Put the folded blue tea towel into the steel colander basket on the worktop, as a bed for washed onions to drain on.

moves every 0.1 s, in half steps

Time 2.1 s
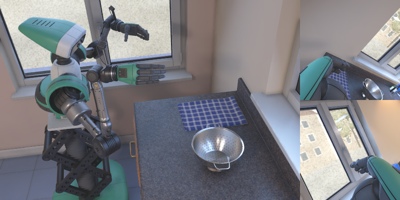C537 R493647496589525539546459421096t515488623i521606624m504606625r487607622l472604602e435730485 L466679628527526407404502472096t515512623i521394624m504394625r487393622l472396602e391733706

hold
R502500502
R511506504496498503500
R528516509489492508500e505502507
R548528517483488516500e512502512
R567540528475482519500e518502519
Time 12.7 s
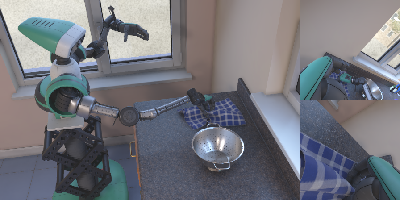C537 R554772580535594496524496597016t508517627i521555621m506540622r488551622l472553609e456731530 L465679628527526407404502472096t515512623i521394624m504394625r487393622l472396602e391733706

Rr500499500
Rt507521496i500491500r500497500l500497500
Rt509532488i498476495r500496500l500496500
Rm499498499
Rt507524490
hold
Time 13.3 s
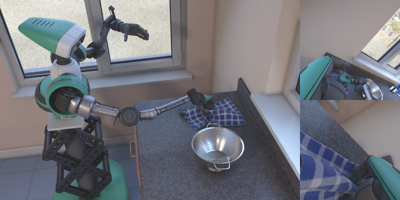C537 R554772581535594496524495597004t510525624i521543623m504543623r488548622l472549609e456731530 L466679628527526407404502472096t515512623i521394624m504394625r487393622l472396602e391733706

hold
Ri498488494
hold
hold
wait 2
R499500496
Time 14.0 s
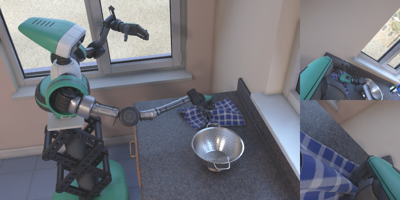C537 R554772581535594497524495597003t510525623i521543623m503543623r488548622l472549609e456731530 L466679628527526407404502472096t515512623i521394624m504394625r487393622l472396602e391733706

R499486496
R499462496
R499438496
R500414498
R498398498
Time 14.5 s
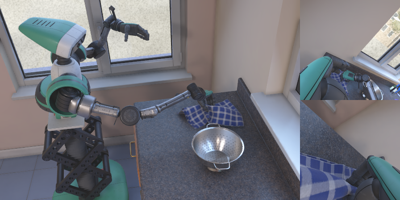C537 R554761580534594496524495597003t511525623i521542623m503543624r488548622l472549609e457728529 L466679628527526407404502472096t515512623i521394624m504394625r487393622l472396602e391733706

R497388496500502500500
R499386494500508500500
R498386490502510500500
R497384486502512500500
R496386480502512500500e507442493
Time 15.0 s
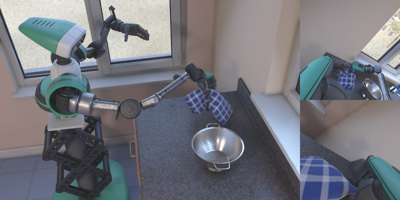C537 R554732578534594495530494595003t511525623i521542623m503544624r488548622l472549609e460716528 L466680628527526407404502472096t515512623i521394624m504394625r487393622l472396602e391733706

R497386474500512500500e503438495
R495392464500514500500e500442490
R493396454502514500500
R492404440502514498500
R492414426502514500500
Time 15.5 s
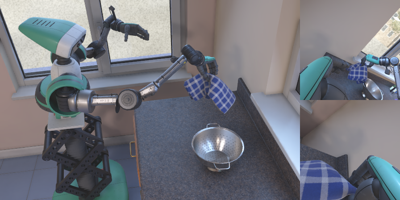C537 R553705568534594492541493591003t510525623i521542623m503544624r488548622l472549609e461702525 L466680628527526407404502472096t515512623i521394624m504394625r487393622l472396602e391733706

R489430412502514500500
R489446400502514500500
R488462394500514498500
R487474390500516500500
R486486389502514500500
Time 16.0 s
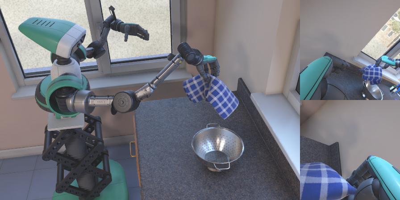C537 R550692542534593489552491585003t510525623i521542623m503544624r488548622l472549609e458697514 L466680628527526407404502472096t515512623i521394624m504394625r487393622l472396602e391733706

R486494387502514500500
R486500387502512498500
R486506389500512500500
R488510394500510500500
R490508406500510500500
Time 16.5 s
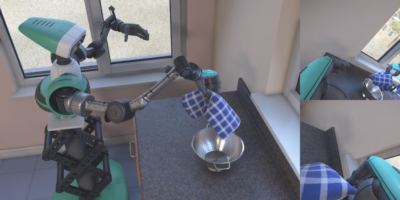C537 R547693514533593487561489579003t510525623i521542623m503544624r488548622l472549609e453699501 L466680628527526407404502472096t515512623i521394624m504394625r487393622l472396602e391733706

R492508426500508500500
R494506446500506500500
R496504470
hold
hold
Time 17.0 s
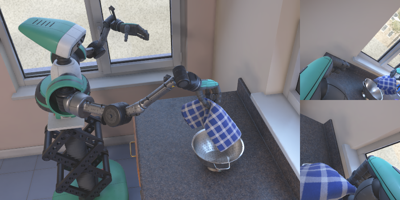C537 R545694501533593486564489576003t510525623i521542623m503544624r488548622l472549609e450700497 L466680628527526407404502472096t515512623i521394624m504394625r487393622l472396602e391733706

hold
hold
hold
hold
hold
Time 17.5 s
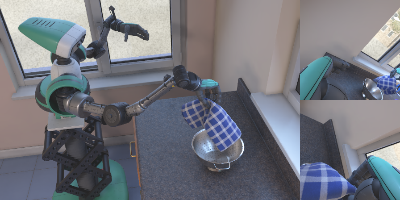C537 R546694501533593486564489576003t510525623i521542623m503544624r488548622l472549609e450700497 L466680628527526407404502472096t515512623i521394624m504394625r487393622l472396602e391733706

hold
hold
hold
hold
hold
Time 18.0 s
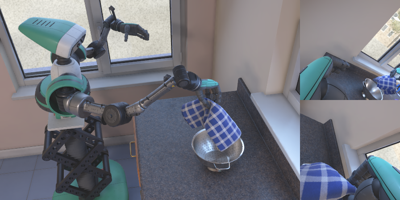C537 R546694501533593486564489576003t510525623i521542623m503544624r488548622l472549609e450700497 L466680628527526407404502472096t515512623i521394624m504394625r487393622l472396602e391733706

hold
hold
hold
hold
hold
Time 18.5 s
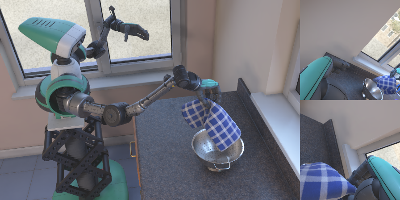C537 R546694502533593486564489576003t510525623i521542623m503544624r488548622l472549609e450700497 L466680628527526407404502472096t515512623i521394624m504394625r487393622l472396602e391733706

hold
hold
hold
hold
hold
hold
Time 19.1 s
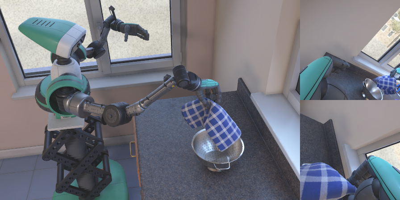C537 R546694501533593486564489576003t510525623i521542623m503544624r488548622l472549609e450700497 L466680628527526407404502472096t515512623i521394624m504394625r487393622l472396602e391733706

R492508514
R485520529504500499500e490532478
R481538540506500499500
R481548540510500498500
R486556535512500498500
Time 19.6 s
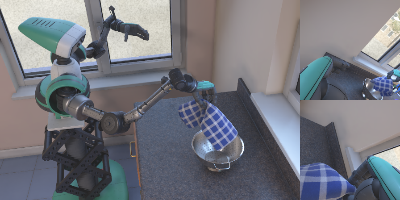C537 R542701509534594489564486575003t510525623i521542623m503544624r488548622l472549609e447709492 L466680628527526407404502472096t515512623i521394624m504394625r487393622l472396602e391733706

R495556525514500497500
R499548515514500497500
R500534508512500498500
R500518502
hold
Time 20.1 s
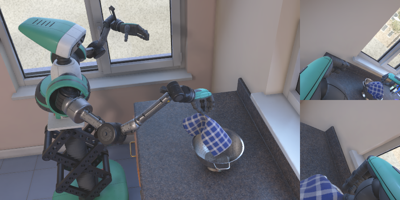C537 R542712513535594499564477573003t510525623i521542623m503544624r488548622l472549609e443718488 L466680628527526407404502472096t515512623i521394624m504394625r487393622l472396602e391733706

hold
hold
hold
hold
hold
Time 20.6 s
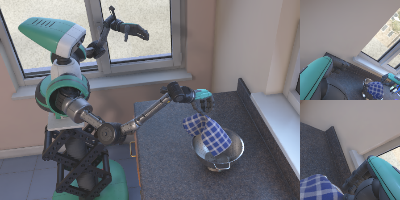C537 R542712513535594499564477574003t510525623i521542623m503544624r488548622l472549609e443718488 L466680628527526407404502472096t515512623i521394624m504394625r487393622l472396602e391733706

hold
hold
hold
hold
hold
hold
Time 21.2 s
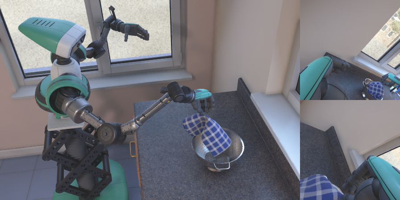C537 R542712513535594499564477574003t510525623i521542623m503544624r488548622l472549609e443718488 L466680628527526407404502472096t515512623i521394624m504394625r487393622l472396602e391733706

hold
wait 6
R501488496
R508480488
R518480476
R526490464
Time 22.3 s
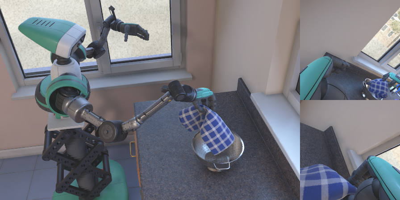C537 R544709510535594499564477574003t510525623i521542623m503544624r488548622l472549609e445716490 L466680628527526407404502472096t515512623i521394624m504394625r487393622l472396602e391733706

R532500457
R536512456
R534526465500500500500
R530542474
R525552483496500501500
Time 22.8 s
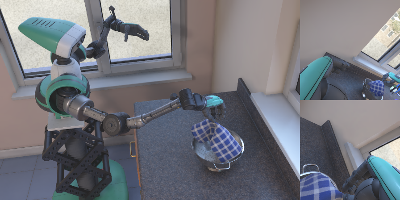C537 R552714501535594499564477574003t510525623i521542623m503544624r488548622l472549609e449710495 L466680628527526407404502472096t515512623i521394624m504394625r487393622l472396602e391733706

R522556490494500501500
R519556494494500501500
R517558495494500499500
R515558495492500500500
R513560493492502502500
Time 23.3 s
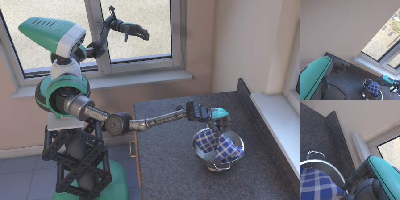C537 R557729499534594494563482575003t510525623i521542623m503544624r488547622l472549609e450713497 L466680628527526407404502472096t515512623i521394624m504394625r487393622l472396602e391733706

R509560496492502502500
R504560497492500502500
R500560500494500501500
R500560500494500501500
R498558500
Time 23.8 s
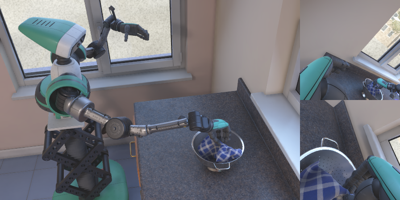C537 R558745498533594488564487576003t510525623i521542623m503544624r488547622l472549609e449720498 L466680628527526407404502472096t515512623i521394624m504394625r487393622l472396602e391733706

R498554498496500501500
R496544499
R496532499498500500500
R496518501
hold
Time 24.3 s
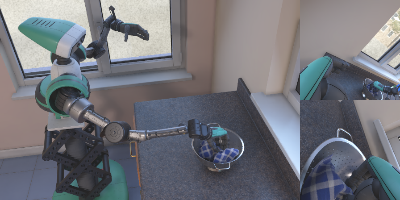C537 R557755498532594486564489576003t510525623i521542623m503544624r488547622l472549609e447725497 L466680628527526407404502472096t515512623i521394624m504394625r487393622l472396602e391733706

R500500500
hold
Rt507522494l500501500
R500498500t506513497i500502500m500504500r499507501l497509502
R500496500t505494501i501527505m499527504r498528502l498524503
R500494500t504480501i501541503m500542502r499538501l500538500
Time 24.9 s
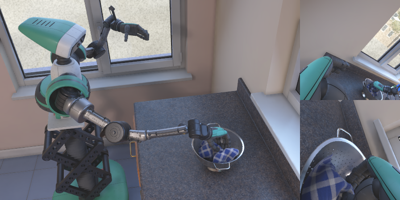C537 R557755498532594486564489576018t514525623i522557626m502559627r486564624l469565612e448724497 L466680628527526407404502472096t515512623i521394624m504394625r487393622l472396602e391733706

R498492500t502476501i500538501m501533501r500528499l501529498
R498486500i499520499m502516499r502513498
R498478498t500494500i499511499m501509499r501508498l502507498
R498464500r501506499
R496452501l501506498
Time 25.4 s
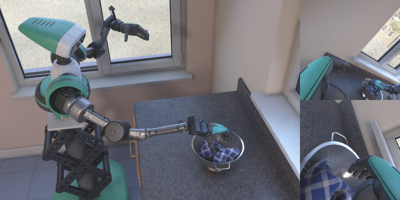C537 R557749498532594486564489576070t515504624i521589626m504589626r487589622l472590609e448723497 L466680628527526407404502472096t515512623i521394624m504394625r487393622l472396602e391733706

R492438502
R486428503e497474484
R476416505
R467410506
R455412509
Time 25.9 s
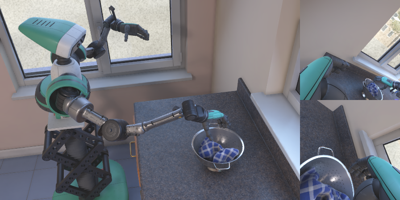C537 R552729499533593486564489576071t515504624i521590626m504590626r488590622l473591609e446718493 L466680628527526407404502472096t515512623i521394624m504394625r487393622l472396602e391733706

R447418510
R445432513500500500500
R447446512
R457464510
R469476508
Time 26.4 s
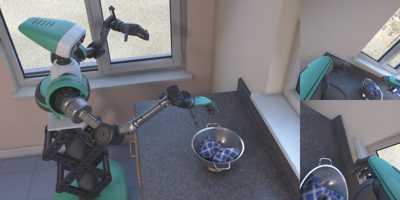C537 R539715502533593486564489576071t515504624i521590626m504590626r488590622l473591609e441717485 L466679628527526407404502472096t515512623i521394624m504394625r487393622l472396602e391733706

R482488503
hold
hold
hold
hold
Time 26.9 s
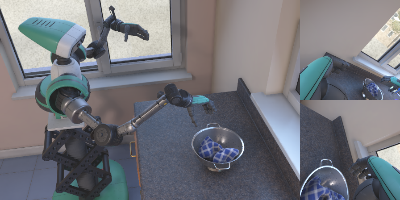C537 R538714502533593486564489576071t515504624i521590626m504590626r488590622l473591609e440717484 L466680628527526407404502472096t515512623i521394624m504394625r487393622l472396602e391733706

hold
hold
hold
hold
hold
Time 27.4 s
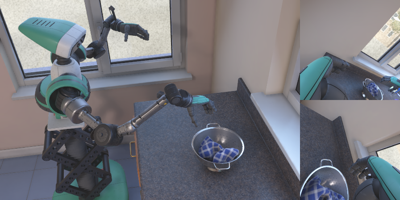C537 R538714502533593486564489576071t515504624i521590626m504590626r488590622l473591609e440717484 L466680628527526407404502472096t515512623i521394624m504394625r487393622l472396602e391733706

done
